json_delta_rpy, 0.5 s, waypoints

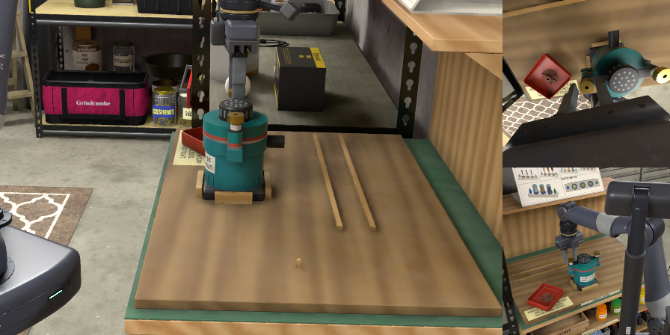R 317 385 169, 0 -1 -100, 66 -75 1, 34. Camera 1040 -715 525, -50 79 -35, 84 54 3

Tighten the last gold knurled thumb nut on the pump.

{"arm": {"position": {"x": 0.4, "y": -0.2, "z": 0.4}, "rotation": {"roll": 0.2, "pitch": 0.1, "yaw": 0.5}, "grip": 0.16}}
